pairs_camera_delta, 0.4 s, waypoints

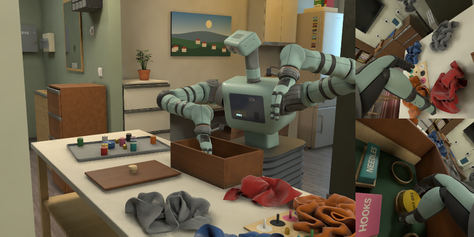R 110 175 1342, 0 98 18, -1 18 -98, 57, tips 13 4 105, 18 74 106, 3 74 105. L 314 -14 1114, 0 98 18, 50 -15 86, 81, tips 13 10 103, 18 -89 104, 3 -90 105. Base. Camera 442, 0 -98 -17

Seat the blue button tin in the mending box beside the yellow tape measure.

R: position x=-5 y=-67 z=-7 rotation rx=+0.0 ry=+0.3 rz=+0.1 grip=+1 thumb thumb_x=+0 thumb_y=+0 thumb_z=+0 index index_x=+0 index_y=+0 index_z=+0 middle middle_x=+0 middle_y=-1 middle_z=+0 | L: position x=+0 y=+0 z=+0 | base forward=+0 left=+0 turn_left=+0.0
